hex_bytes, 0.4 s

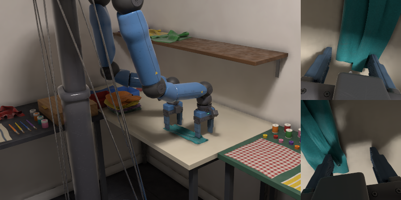R 227 742 1534, 0 100 0, 81 0 59, 72. L 85 751 1661, 0 100 0, -81 0 -59, 72. Base. Camera 766, -2 34 94, 100 5 0

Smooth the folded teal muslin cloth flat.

7E07AA7DE800800800A788008008008008008003B3800800800
